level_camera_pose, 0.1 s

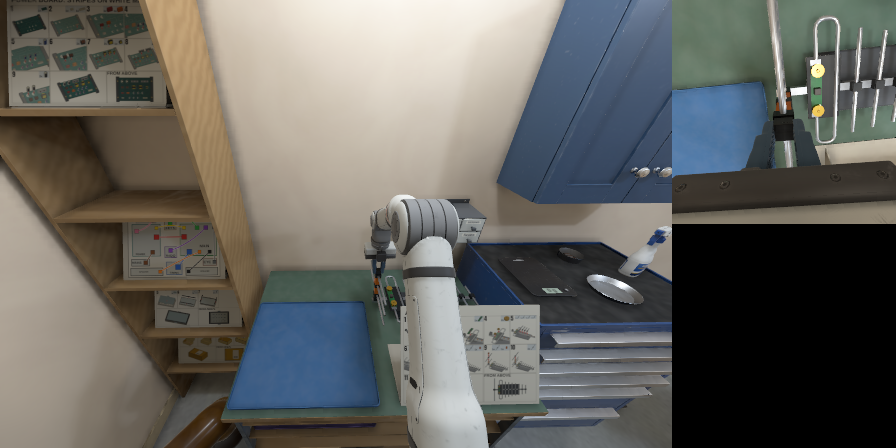R 166 604 667, 4 100 0, 100 -4 1, 19. Base. Camera 1619, 0 51 86, 100 0 0
R541651417504600500600496501019 B500500500

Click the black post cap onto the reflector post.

R543651417501600500600499501000
